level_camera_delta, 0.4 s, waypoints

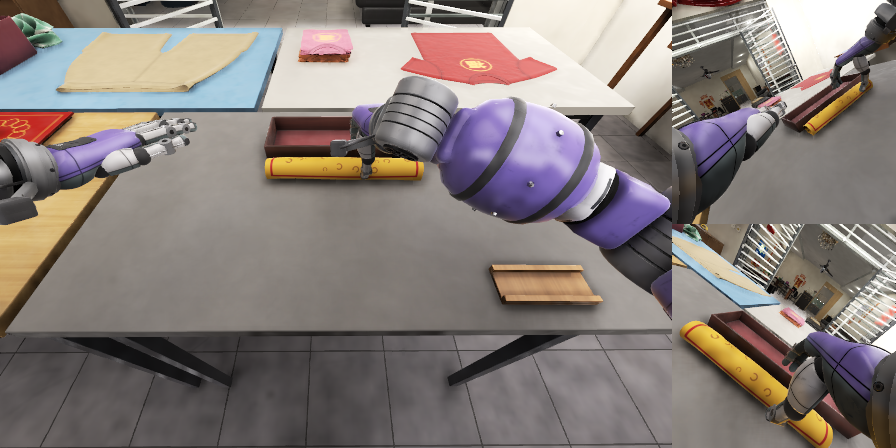R 47 319 416, -4 96 27, -14 -27 95, 67, tips 15 8 125, 21 91 126, 4 88 126, -12 87 122. L -262 297 310, 28 92 26, -32 35 -88, 30, tips 56 -103 74, 27 -144 97, 4 -153 102, -17 -145 97. Base. Camera 389, 0 79 62, 100 0 0

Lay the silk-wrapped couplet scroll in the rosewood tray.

R485504509496506499482t500507500i500488500m500490500r500492500 L500500500500500500499t500500500i500501500m500500500r500500501 B500500500
